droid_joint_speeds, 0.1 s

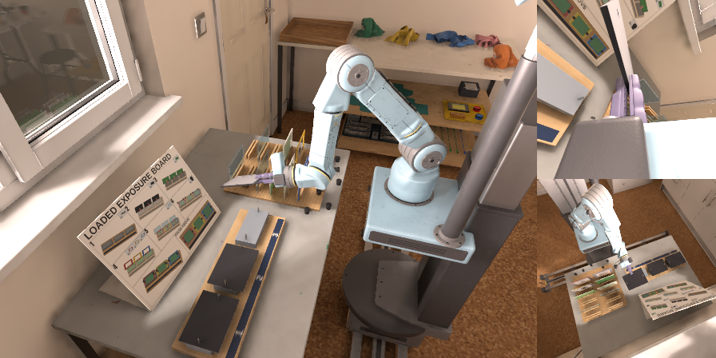R joints -28 39 5 137 51 -86 -43, 538 207 925, 96 12 -26, 28 -42 86, 4. Torso joints 490. Base. Camera 238 1016 1665, 24 -72 -65, -95 -31 -1

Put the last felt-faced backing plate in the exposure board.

[-0.84, 0.83, -0.25, -0.26, 1.25, -1.13, -0.10, 1.00, 0.000, 0.000, 0.000, 0.00]
